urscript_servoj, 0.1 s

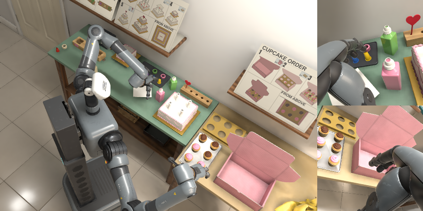R joints -20 68 71 104 -95 106 170, 329 -509 318, 0 0 -100, 100 0 0, 96, tips 17 -13 122, 29 106 123, 6 107 125, -18 107 121. L joints 117 75 -111 128 -115 71 -49, 494 147 143, 23 -22 -95, -73 -68 -2, 96, tips 17 34 109, 31 -126 110, 6 -128 110, -20 -127 107. Torso joints 573. Base. Camera -193 -824 1632, 36 46 -81, 86 -50 10
servoj([-0.3422, 1.1853, 1.2384, 1.8126, -1.6545, 1.8527, 2.9642]) # right
rq_move(0) # right
set_thumb([0.017, -0.013, 0.122]) # right
set_index([0.029, 0.106, 0.123]) # right
set_middle([0.006, 0.107, 0.125]) # right
set_ring([-0.018, 0.107, 0.121]) # right
servoj([2.0401, 1.3069, -1.9315, 2.2398, -2.0069, 1.2370, -0.8534]) # left
rq_move(0) # left
set_thumb([0.017, 0.034, 0.109]) # left
set_index([0.031, -0.126, 0.110]) # left
set_middle([0.006, -0.128, 0.110]) # left
set_ring([-0.020, -0.127, 0.107]) # left
set_torso([0.573])
set_base([0.000, 0.000, 0.0000])

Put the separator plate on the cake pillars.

servoj([2.0257, 1.2561, -1.9483, 2.1829, -1.9218, 1.3495, -0.8492]) # left
set_ring([-0.020, -0.128, 0.107]) # left
set_base([0.000, 0.000, -0.0002])
